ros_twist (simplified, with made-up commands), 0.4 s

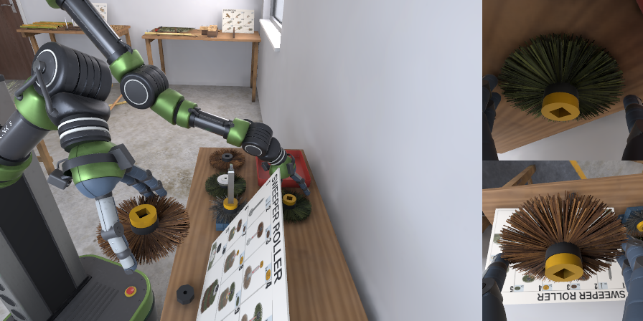R 561 -140 273, 35 13 -93, -34 94 0, 126, tips 0 -76 145, 12 75 146, -12 75 146. L 740 290 19, 32 -21 -92, 56 83 1, 126, tips 0 84 140, 12 -83 141, -12 -83 142. Base. Camera 802 -397 601, -26 80 -54, 94 33 3

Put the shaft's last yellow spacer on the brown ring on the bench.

right_twist: {linear: {x: 0.000, y: 0.000, z: 0.000}, angular: {x: 0.00, y: 0.00, z: 0.00}}
right_gripper: {position: 0.119}
right_thumb: {thumb_x: 0.000, thumb_y: 0.000, thumb_z: 0.000}
right_index: {index_x: 0.000, index_y: 0.000, index_z: 0.000}
right_middle: {middle_x: 0.000, middle_y: 0.000, middle_z: 0.000}
left_twist: {linear: {x: -0.050, y: -0.012, z: 0.139}, angular: {x: 0.00, y: 0.00, z: -0.19}}
left_gripper: {position: 0.114}
left_thumb: {thumb_x: 0.000, thumb_y: -0.040, thumb_z: 0.007}
left_index: {index_x: 0.000, index_y: 0.036, index_z: 0.007}
left_middle: {middle_x: 0.000, middle_y: 0.039, middle_z: 0.006}
cmd_vel: {linear: {x: 0.000, y: 0.000}, angular: {z: 0.000}}
